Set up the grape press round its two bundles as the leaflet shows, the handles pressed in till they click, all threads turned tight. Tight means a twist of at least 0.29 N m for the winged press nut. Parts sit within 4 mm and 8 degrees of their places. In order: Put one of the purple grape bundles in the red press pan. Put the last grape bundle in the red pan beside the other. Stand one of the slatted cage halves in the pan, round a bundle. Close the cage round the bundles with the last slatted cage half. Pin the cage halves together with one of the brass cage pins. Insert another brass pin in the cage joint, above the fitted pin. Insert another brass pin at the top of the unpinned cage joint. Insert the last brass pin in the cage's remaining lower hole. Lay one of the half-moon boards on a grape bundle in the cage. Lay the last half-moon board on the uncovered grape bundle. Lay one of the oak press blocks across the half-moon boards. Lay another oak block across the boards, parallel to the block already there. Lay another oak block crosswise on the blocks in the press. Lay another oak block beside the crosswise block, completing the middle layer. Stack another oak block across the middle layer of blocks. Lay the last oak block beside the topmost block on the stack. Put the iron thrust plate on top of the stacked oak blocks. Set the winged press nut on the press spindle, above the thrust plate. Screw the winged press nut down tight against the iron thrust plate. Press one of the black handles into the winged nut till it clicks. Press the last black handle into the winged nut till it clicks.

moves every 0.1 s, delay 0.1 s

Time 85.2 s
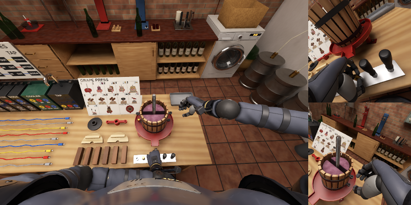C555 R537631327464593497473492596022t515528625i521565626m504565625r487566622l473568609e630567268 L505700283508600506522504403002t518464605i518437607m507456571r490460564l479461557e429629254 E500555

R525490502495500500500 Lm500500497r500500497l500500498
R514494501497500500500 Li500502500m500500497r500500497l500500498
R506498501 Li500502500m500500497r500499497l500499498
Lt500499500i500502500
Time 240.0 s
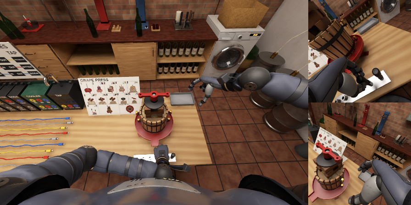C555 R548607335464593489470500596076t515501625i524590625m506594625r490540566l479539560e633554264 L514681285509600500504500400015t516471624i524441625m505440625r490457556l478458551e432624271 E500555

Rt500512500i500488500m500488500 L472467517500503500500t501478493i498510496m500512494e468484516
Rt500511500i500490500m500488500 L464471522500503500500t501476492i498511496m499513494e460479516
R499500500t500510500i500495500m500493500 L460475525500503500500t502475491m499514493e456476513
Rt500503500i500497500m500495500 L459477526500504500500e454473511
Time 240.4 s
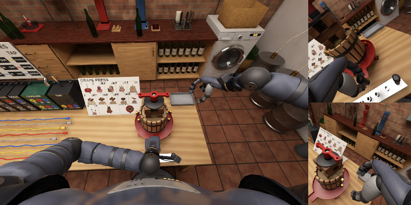C555 R548607335464593489471500596046t515516625i524575626m506578625r490540566l479539560e633554264 L501667293509600500500500400015t516471624i524441625m507440625r489457556l478458551e419618277 E500555

Rt500503500m500497500 L459476526500504500500e454469508
Ri500497500 L462474526500505500500e457466506
Rt501510498i500494499m500495499r500501498l500500498 L465471527500506500500e460463504
Rt500501500i500501500m500499500r500501500l500500499 L468468528500507500500e463461503
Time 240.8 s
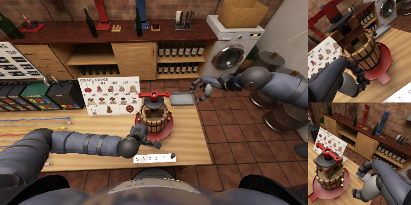C555 R548607335464593489470500596038t515520625i524572625m506574625r490540566l479539560e633554264 L484655304509600500493500400015t516471624i524441625m507440625r489457556l478458551e399604281 E500555

Ri500502500l500500501 L472465529500508500500e468459503
Rr500500501l500500501 L477462530500509500500
Ri500501500 L482460529500510500500
L486458528500510500500
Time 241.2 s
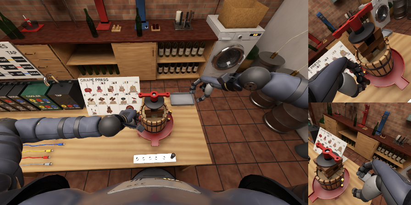C555 R548607335464593489470500596037t515521624i524573625m506573625r490541566l478539560e633554264 L474642316509600499482500402015t516471624i524441625m507440625r489457556l478458551e384587282 E500555

L488456527500510500500
L493454525500509500500
L499451521500507500500e499470511
L505450516500504500500e503472515
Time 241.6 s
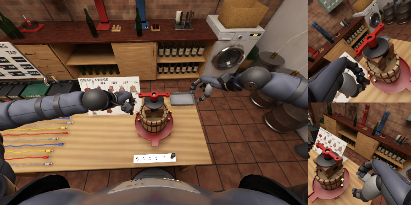C555 R548607335464593489471500596038t515520625i524573625m506573625r490541566l478539560e633554264 L469620328509600498466501406015t516471624i524441625m507440625r489457556l478458551e378572283 E500555

L511450512
L514451510499501500500
L515453509t502476491m498515492
L517464510
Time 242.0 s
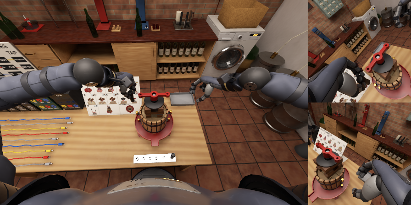C555 R548607335464593489471500596038t515520625i524573625m506573625r490541566l478539560e633554264 L473598334508600497463500407015t516471624i524441625m507440625r489457556l478458551e381562291 E500555

L520481512
L520494512
L515503510
L508505506
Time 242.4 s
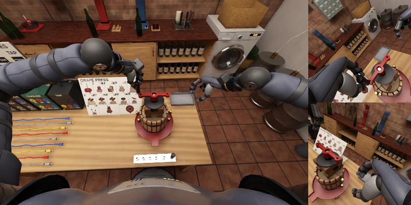C555 R548607335465593489471500596038t515520625i524573625m506573625r490541566l478539560e633554264 L482591338508600496463500407015t516471624i524441625m506440625r489457556l478458551e389558299 E500555

L503503502
hold
hold
hold
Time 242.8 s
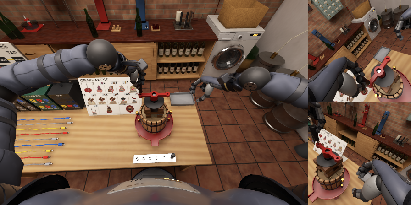C555 R548607335465593489470500596038t515520625i524573625m506573625r490541566l478539560e633554264 L483592340508600497463500407015t516471624i524441625m506440625r489457556l478458551e392559301 E500555

L500503501500500503500
L500506501500500505500
L500509501
L500511500
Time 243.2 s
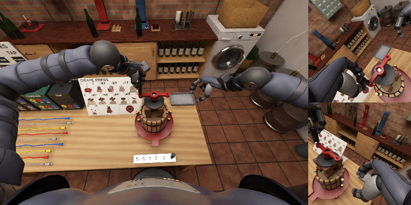C555 R548607335464593489471500596038t515520625i524573625m506573625r490541566l478539560e633554264 L483594340504600497463498407015t516471624i524441625m506440625r489457556l478458551e393559302 E500555

L499512499e500501499
L499511499t501477492m499515492e500501499
L499509500
L500510500
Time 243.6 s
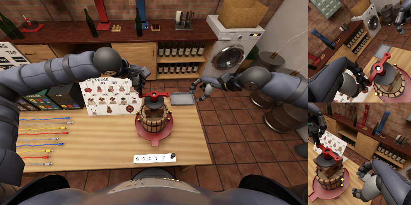C555 R548607335465593489470500596038t515520625i524573625m506573625r490541566l478539560e633554264 L483598340504600497463499407015t516471624i524441625m505441625r489457556l478458551e393560302 E500555

L500511500
L499510500
L499506500
L499502500t502476492m501512495
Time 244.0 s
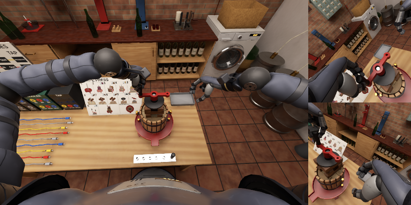C555 R548607335464593489471500596038t515520625i524573625m506573625r490541566l478539560e633554265 L483598340505600498463499407014t516471624i524442625m505441625r489457556l478458551e393560302 E500555

L499499500
L500496499
L500496499
Lt501479493
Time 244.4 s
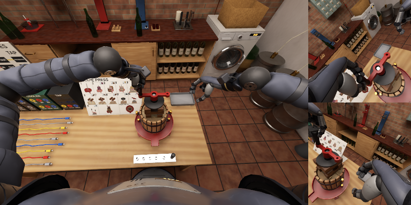C555 R548607335464593489470500596038t515520625i524573625m506573625r490541566l478539560e633554264 L483598340504600496464498407015t516470624i524441625m506440626r489457556l478458551e393560302 E500555

Lt501477491i497512495m499514493
hold
R500500498 Lt501482494i498509496m499511495
R499505497 L500498500t500494499i500503499m500504499
R497511494 L500499500t500501500i501499500m501499500
R495521489e500502500 Lt500502500i500498500m501498500
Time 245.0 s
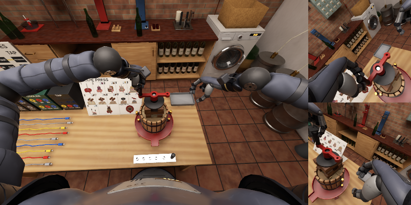C555 R548608334465593489471500596038t515520625i524573625m506573625r490541566l478539560e633554264 L483598340504600497463498407016t516471624i524441625m506440626r489457556l478458551e393560302 E500555

R493531485501501499500 L500500499t500503500i500497500m500497500
R491538481 Lt500503500i500496500m500496500
R489542477500502498500 L499499499t500508500i500489500m500488499r500502504l501502503
R489543475501503497500 L498494499t499505500m500491499r500501504l500501503
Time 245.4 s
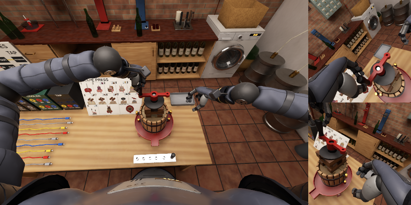C555 R545620328465593490471500596038t515520625i524573625m506573625r490541566l478539560e633557264 L483597340504600497463499407023t516474624i524437625m506436626r489457556l478458551e393560302 E500555

R489543475501503497500 L495489499r500502507l501502505
R489543475501502497500 L485488497499499496500t499500500i499498500
R489542475501503497500 L473492495497498491500r500500504l500500502
R488541473501504496500 L459500492496497487500r500500502l500500502
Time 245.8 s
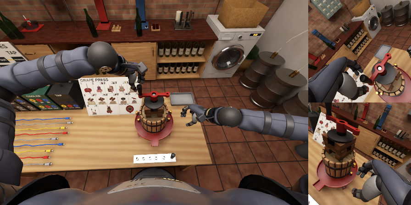C555 R540639317469595491475500597038t515520625i524573625m506573625r490541566l478539560e630567265 L480594339506600496464499407037t515479624i524428625m506427625r490460563l478461556e389558299 E500555

R487540471502504495500e488531503 L451506490496496484500r500500502
R486539470502505494500 L450508490495495483500l501501502
R487537468502506492500 L454508491495496484500r500500501
R488536466501507491500 L467507493497497489500
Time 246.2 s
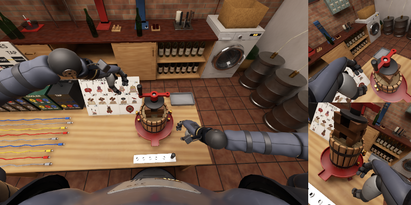C555 R535657305475597495482500598038t515520625i524573625m506573625r490541566l478539560e626582266 L462595336529595491469500405037t515479624i523428625m506427625r490460565l478461558e371560276 E500555

R488535466501508492500 L480504496498498493500l500500501
R489532469502507493500 L492502499
R491527473501505493500e477530494
R493519481500504495500e483520497
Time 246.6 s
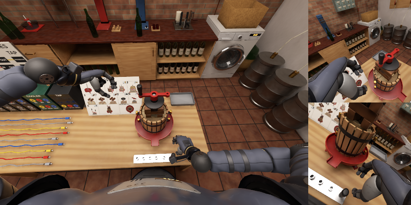C555 R530672291486599499492500600038t515520625i524573625m506573625r490541566l478539560e616599264 L452597334540591489472501404037t515479624i523428625m506427625r490460566l478461560e365558262 E500555

R496512489
R498506494
R500501498
hold
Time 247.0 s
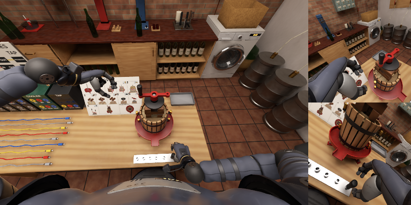C555 R528679285491600500496500600038t515520625i524573625m506573625r490541566l478539560e611605262 L452597333540591489472500404037t515479624i523428625m506427625r490460566l478461560e365558262 E500555

hold
R500504500
R500509500500500499500
R500513500
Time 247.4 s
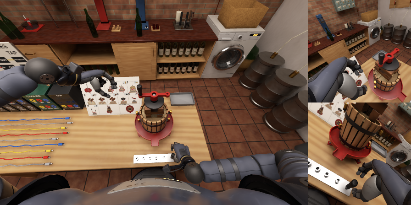C555 R528679285491600500496500600038t515520625i524573625m506573625r490541566l478539560e611605262 L452597333540591489472500404037t515479624i523428625m506427625r490460566l478461560e365558262 E500555

R500516500t500505500i500496500m500496500
R500514500t500506500i500495500m500495500
R500510501t500506500i500495500m500495500
R500505500t500505500i500495500m500495500
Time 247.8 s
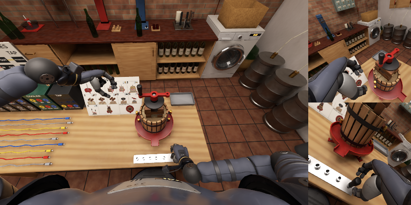C555 R528685285491600500496500600031t515524625i524570625m506570625r490541566l478539560e609608261 L452597333540591489472500404037t515479624i523428625m506427625r490460566l478461560e365558263 E500555

Rt500505500i500495500m500495500
Rt500505500i500495500m500495500
R500500500t500505500i500495500m500495500
Rt500500499i500499500m500495500
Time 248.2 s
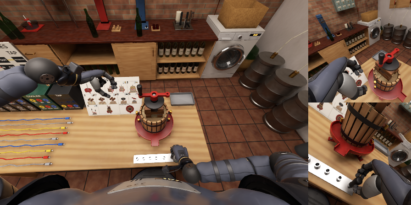C555 R528687285491600500496500600020t515530625i524564626m506564625r490541566l478539560e608608261 L452597333540591489472500404037t515479624i523428625m506427625r490460566l478461560e365558262 E500555

Rt500506498i500497499m500498499
R500499500t501516495i499493498m500495497r500500497l501500498
R500493500t502521493i499491497m500493496e502497503
R500485501t502519494r500500497l501500497e504494505
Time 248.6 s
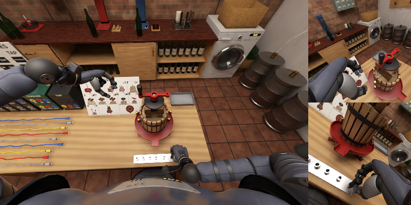C555 R528687285491600500496500600017t515531624i524563625m506562625r490541566l479539559e608608261 L452597333540591489472500404037t515479624i523428625m506427625r490460566l478461560e365558262 E500555

R501472506500499500500m500492497r500500497e508489506
R502461513500498500500t502517495i498491497r500500497l501500497e512484509
R504458524500496500500r500500497e515477514
R506459533500493500500e515472518
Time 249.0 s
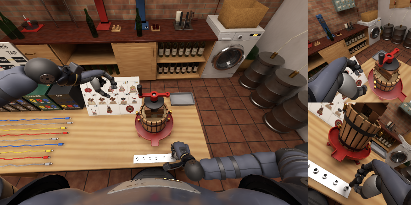C555 R528675288491600500495500600016t515532624i525563625m507562625r490540562l479539556e612603264 L452597333540591489472500404037t515479624i523428625m506427625r490460566l478461560e365558263 E500555

R507461539500492500500r500500497l500500498e515469519
R507462542500492500500l500500498e513468518
R506462542500492500500r500501497e512467516
R506462540500491500500l500501499e510467514
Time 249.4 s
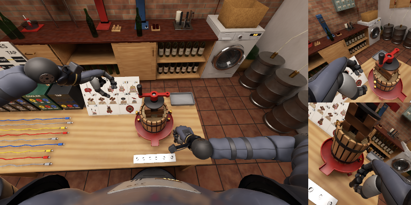C555 R531658304492600499484500599016t515532624i524563625m507562625r490540558l479539553e618590272 L452597333540591489472500404037t515479624i523428625m506427625r490460566l478461560e365558262 E500555

R505459538500491500500e508467513
R503456535500491500500e506468513
R500453530500491500500m499492496r499501499l500501499e504470512
R498451527500492500500e503471512
